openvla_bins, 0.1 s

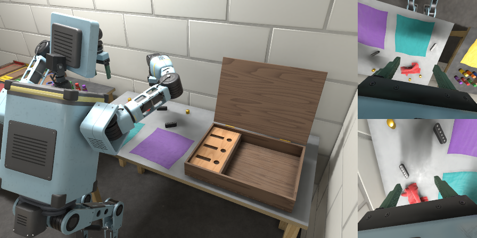R -131 -156 1543, 3 82 56, -23 56 -80, 85. L -403 -231 1340, 4 82 57, -89 -23 40, 86. Base. Camera 891, -3 -83 -56

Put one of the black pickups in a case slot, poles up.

129 128 133 128 125 126 188 123 135 140 128 133 131 190 128 128 128
